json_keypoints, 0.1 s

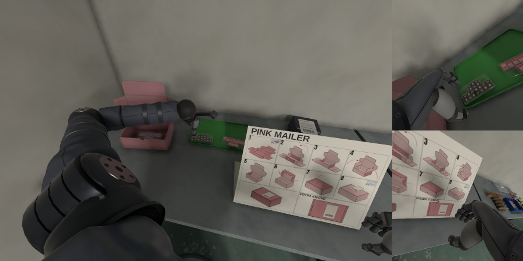R 482 -191 143, 1 10 -99, 100 0 1, 46, tips 14 16 124, 21 77 125, 3 78 125, -12 78 122, -27 80 109. L 496 442 90, 1 0 -100, -81 -59 -1, 66, tips 15 -7 124, 24 -88 126, 6 -87 125, -10 -40 66, -22 -40 59. Base. Head 44 43. Camera 109 58 596, 52 51 -68, 70 -72 0
{"right": {"points": [481.2, -203.4, 262.0, 448.6, -191.1, 142.5, 515.1, -191.2, 142.8], "thumb": [14.4, 16.0, 124.2], "index": [21.2, 77.4, 125.4], "middle": [3.5, 77.6, 125.0], "ring": [-12.2, 78.0, 121.9], "little": [-27.3, 80.3, 109.4]}, "left": {"points": [494.7, 441.2, 210.3, 461.1, 416.3, 89.9, 530.6, 466.9, 90.8], "thumb": [15.5, -6.6, 124.3], "index": [23.6, -87.7, 125.6], "middle": [6.1, -87.4, 125.4], "ring": [-9.8, -40.1, 66.2], "little": [-21.5, -39.5, 59.1]}, "base": [0.0, 0.0, 0.000], "head": [0.772, 0.753]}

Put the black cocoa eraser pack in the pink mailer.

{"right": {"points": [481.3, -203.7, 261.8, 448.7, -191.4, 142.3, 515.1, -191.4, 142.6], "thumb": [14.6, 15.8, 124.2], "index": [21.3, 76.9, 125.4], "middle": [3.5, 76.8, 125.0], "ring": [-12.2, 78.4, 122.0], "little": [-27.3, 80.9, 109.4]}, "left": {"points": [514.0, 423.6, 200.2, 480.3, 398.9, 79.9, 549.3, 448.4, 80.4], "thumb": [15.4, -7.1, 124.3], "index": [23.6, -86.4, 125.6], "ring": [-9.9, -40.0, 66.2], "little": [-20.9, -39.7, 58.6]}, "base": [-0.2, 0.0, 0.000], "head": [0.769, 0.754]}
